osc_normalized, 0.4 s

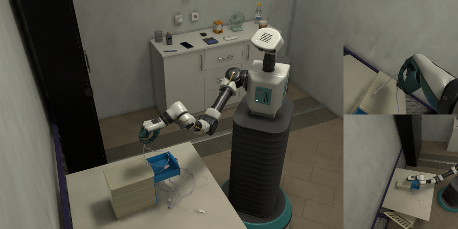R 686 -421 404, 40 -33 -85, 67 -53 52, 0, tips 18 42 107, 19 53 108, 7 44 66, -10 42 58, -22 41 53. Camera 1717 259 1415, -73 -37 -57, -42 90 -5

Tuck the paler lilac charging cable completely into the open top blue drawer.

[0.242, 0.351, -0.140, 0.032, 0.024, 0.060, 1.00, -0.006, -0.004, 0.006, -0.003, 0.007, 0.004, 0.000, 0.000, 0.009, 0.000, -0.008, 0.015, 0.005, -0.007, 0.014]
